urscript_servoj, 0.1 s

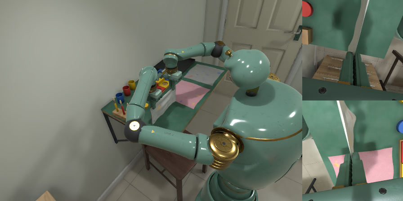R joints 115 17 -94 83 -111 115 -67, 500 -55 1130, 0 0 -100, 100 8 0, 2. L joints 106 32 -79 95 147 -131 27, 485 141 1132, 0 0 -100, -100 -8 0, 2. Torso joints 336. Base. Camera -42 624 1782, 57 -51 -65, -73 -67 -12
servoj([2.0113, 0.2951, -1.6357, 1.4410, -1.9424, 2.0141, -1.1779]) # right
rq_move(250) # right
servoj([1.8460, 0.5531, -1.3871, 1.6544, 2.5585, -2.2872, 0.4722]) # left
rq_move(249) # left
set_torso([0.336])
set_base([0.000, 0.000, 0.0000])

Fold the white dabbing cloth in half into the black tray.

servoj([2.0112, 0.3031, -1.6358, 1.4474, -1.9428, 2.0133, -1.1792]) # right
rq_move(254) # right
servoj([1.8495, 0.5458, -1.3910, 1.6506, 2.5605, -2.2887, 0.4766]) # left
rq_move(253) # left
set_base([0.000, -0.006, 0.0000])
